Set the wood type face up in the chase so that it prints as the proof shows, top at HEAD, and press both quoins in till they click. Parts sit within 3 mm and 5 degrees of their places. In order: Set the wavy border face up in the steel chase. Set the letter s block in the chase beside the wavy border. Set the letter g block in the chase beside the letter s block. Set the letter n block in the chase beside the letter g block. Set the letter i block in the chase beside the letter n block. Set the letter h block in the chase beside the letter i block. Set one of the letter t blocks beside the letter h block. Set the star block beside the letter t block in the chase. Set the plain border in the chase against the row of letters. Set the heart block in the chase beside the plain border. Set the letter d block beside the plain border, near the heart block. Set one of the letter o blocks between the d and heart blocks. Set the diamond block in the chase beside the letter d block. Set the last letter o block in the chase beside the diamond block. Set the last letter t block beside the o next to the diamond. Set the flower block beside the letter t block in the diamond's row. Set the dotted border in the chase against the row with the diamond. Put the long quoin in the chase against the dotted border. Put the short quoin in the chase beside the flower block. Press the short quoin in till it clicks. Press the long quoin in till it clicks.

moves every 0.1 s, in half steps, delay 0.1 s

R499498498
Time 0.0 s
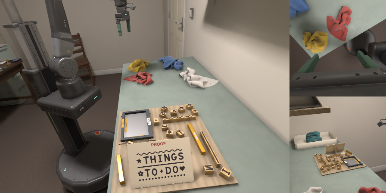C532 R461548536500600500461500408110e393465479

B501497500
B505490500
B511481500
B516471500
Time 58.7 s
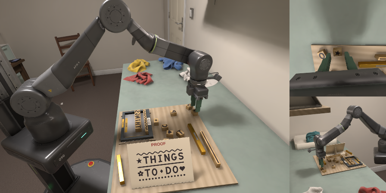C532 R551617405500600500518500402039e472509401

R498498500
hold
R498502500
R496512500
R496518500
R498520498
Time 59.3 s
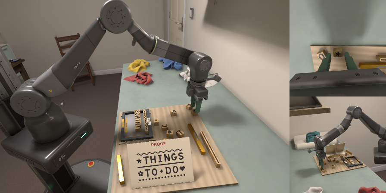C532 R551618405500600500518500402039e473510401

R498516498
R498508500
R498502500
hold
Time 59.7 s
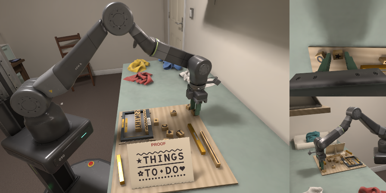C532 R551622405500600500518500402039e474511401

R498498498500500500487
hold
hold
hold
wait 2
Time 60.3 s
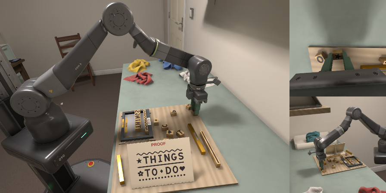C532 R551622405500600500518500402028e474512401

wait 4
R498498498
hold
hold
hold
R498470498
R492444497500496500500
R466440486500482498500
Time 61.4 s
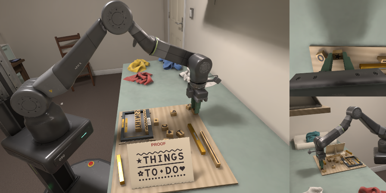C532 R551620405500600500518500402028e473510401

R437456473500466500500
R418474465500454500500
R411490462500446500500
R409496460500442500500
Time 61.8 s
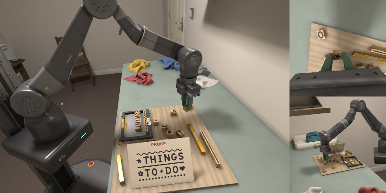C532 R537611399500600500545500411028e464497398

R407498460500442502500
R407498460500442502500
R409498460500442500500
R409498460500442500500
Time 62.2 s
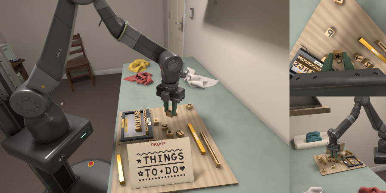C532 R517610390500600501580500439028e453487393

R407498460498442500500
R407498460498440500500
R409500462500442500500
R415504463500450502500
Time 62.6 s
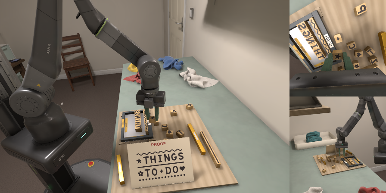C532 R496610381500600500598500481028e442478389

R428508468500458502500
R451514479500474500500
R473518489498488500500
R489512495
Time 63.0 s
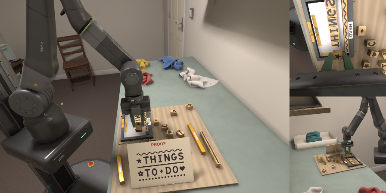C532 R483613376500600500600500507028e436475385

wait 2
R498498500
R498500500
R498512500
R498524500
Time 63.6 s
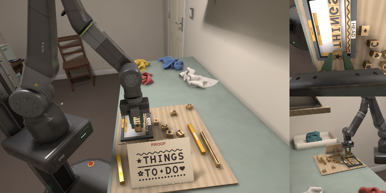C532 R482614375500600500600500508028e437475386

R500526500498500500500
R500524502
R498516502
R498508500500500498505
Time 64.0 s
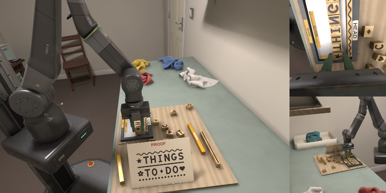C532 R483620376499600499600501508028e443478387

hold
R498500500
hold
hold
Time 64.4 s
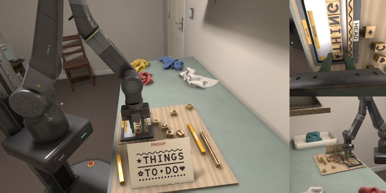C532 R483621376500600499600500508033e444479387

hold
R498482498
R504464498
R535464486
R569476474500502500487
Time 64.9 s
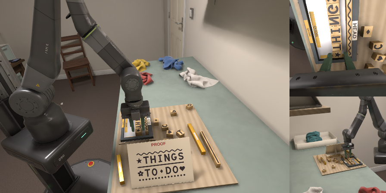C532 R483617376500600499600500508033e440477387

R591488465
R598496463502500500500
R600500462
R600498462
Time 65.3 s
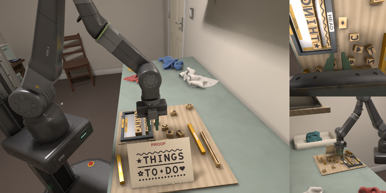C532 R502614369500600499600500507020e448481382

R600498462
R600498462
R599500465
R599500465
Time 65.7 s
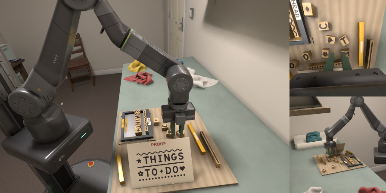C532 R525614361500600500600501507020e460491378

R593500465
R583504468
R560510477
R535512486
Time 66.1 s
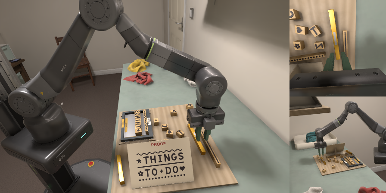C532 R545615353500600500600500507020e472504374

R513506494
hold
hold
R498498500502500500500
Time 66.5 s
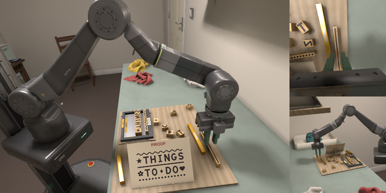C532 R550617351500600500600500507020e475508373

hold
R498500498500500500500
hold
R498508500
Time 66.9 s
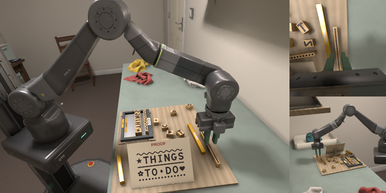C532 R550617351500600500600500507020e475508372

R498516500
R498520500
R498520500
R498514500
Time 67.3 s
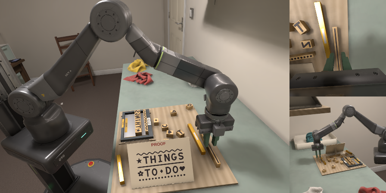C532 R550619351500600500600500507020e476510372

hold
R498500498
R498498498500500500490
hold
R498498500
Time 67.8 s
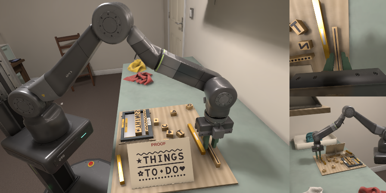C532 R550622351500600500600500507020e477511372

hold
hold
hold
R498472500500500500497
R494444503500500500507
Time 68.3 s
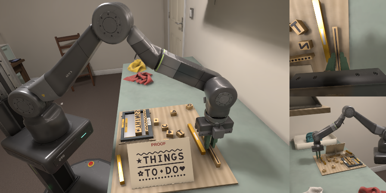C532 R550622351500600500600500507012e477511372

R468440516
R439456531
R422474541
R414490544
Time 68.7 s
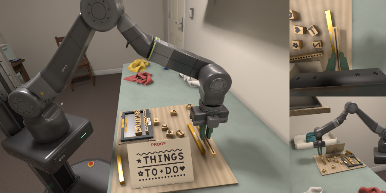C532 R544611355500600500600500507012e469501375

R413498546
R411498546
R411498546
R412498544
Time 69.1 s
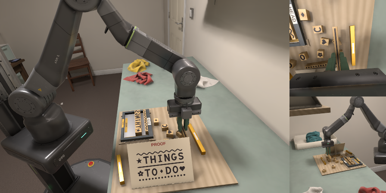C532 R525610365500600500600500507012e458489380

R413498546
R411498546
R411498546
R413498546
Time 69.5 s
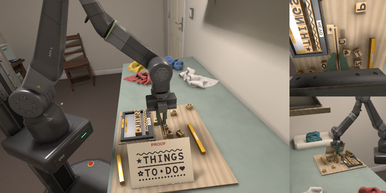C532 R506610376500600500600500507012e447481385

R413498546
R414498544
R420504541
R430510536
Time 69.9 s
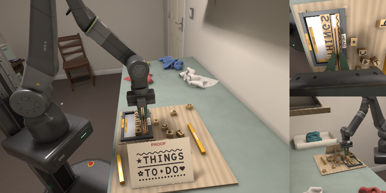C532 R486610386500600500600500507012e435475390

R452514524
R475516511
R490512503
hold
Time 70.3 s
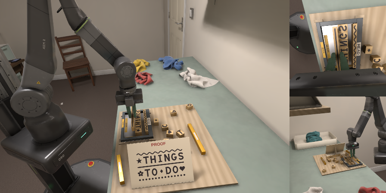C532 R476613392500600500600500507012e432473394

hold
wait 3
R500500500
hold
hold
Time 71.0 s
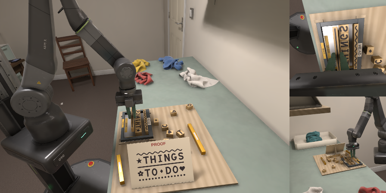C532 R476614392499600500600501507012e432474394

hold
R498514500
R500526500
R508520499
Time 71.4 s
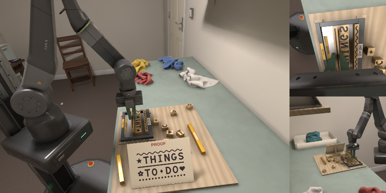C532 R476616392499600500600501507012e434474395

R514508498
R516500500
R516498500
R510498501
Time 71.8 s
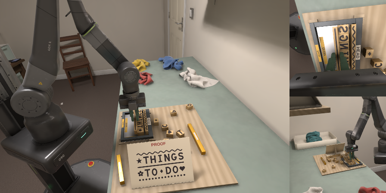C532 R479618392499600500600501507012e438477395

hold
R488500499
R475500497
R482506498
